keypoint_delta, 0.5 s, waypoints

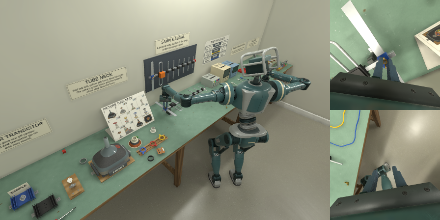R 982 927 1566, 0 100 0, 97 0 -26, 40. L 14 1006 1387, -1 100 0, -100 -1 6, 12. Base. Camera 1113, 1 60 80, 100 -1 0

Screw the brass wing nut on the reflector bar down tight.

R500500500 L502499501508500512491500492 B500500500
